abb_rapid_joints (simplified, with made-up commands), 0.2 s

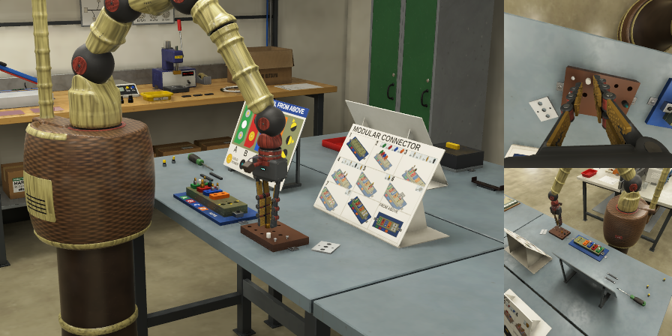R joints 75 35 37 76 0 32 -74, 194 -589 76, 0 0 -100, 1 100 0, 21. Torso joints 413. Base. Camera -1178 -1857 725, 69 67 -26, 70 -72 0
MoveAbsJ [74.5,35.0,37.4,75.6,-0.1,32.0,-74.2], v10, fine, tool0;
g_MoveTo 21.2;
Set_torso [413.3];
Set_base [0.0,0.0,0.0];

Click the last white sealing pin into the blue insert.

MoveAbsJ [74.5,36.9,37.8,74.6,-0.1,30.8,-74.1], v100, fine, tool0;
